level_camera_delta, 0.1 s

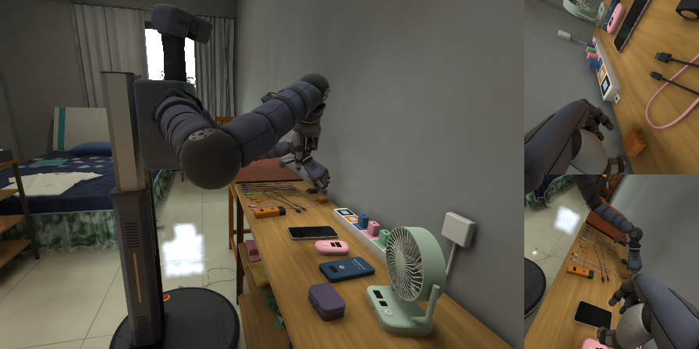R 107 170 720, 0 100 0, 8 0 100, 23, tips 15 21 125, 15 73 126, 6 44 74, -10 40 66, -22 39 59. L 276 379 1095, 47 87 17, -34 0 94, 27, tips 15 -18 124, 15 -76 125, 6 -43 74, -10 -40 66, -21 -39 59. Base. Camera 442, 1 28 96, 100 -3 0

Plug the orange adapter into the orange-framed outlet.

R500500500t500500500i500500500m500500500r500500500l501500500 L499520500500497499499t500500500i500500500m500500499r500500500l500500500 B500500500
